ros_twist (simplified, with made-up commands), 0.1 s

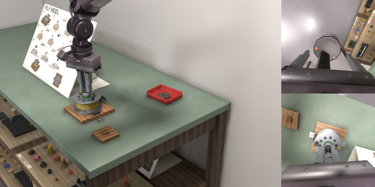R 361 -414 95, 0 0 -100, 82 58 0, 17. L 271 143 190, 0 0 -100, 42 -91 0, 110. Base. Camera -707 -124 623, 81 -37 -45, -43 -90 -2

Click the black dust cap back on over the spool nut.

right_twist: {linear: {x: 0.000, y: -0.003, z: 0.024}, angular: {x: 0.00, y: 0.00, z: 0.00}}
right_gripper: {position: 0.000}
left_twist: {linear: {x: 0.000, y: 0.000, z: 0.000}, angular: {x: 0.00, y: 0.00, z: 0.00}}
left_gripper: {position: 0.110}
cmd_vel: {linear: {x: 0.000, y: 0.000}, angular: {z: 0.00}}
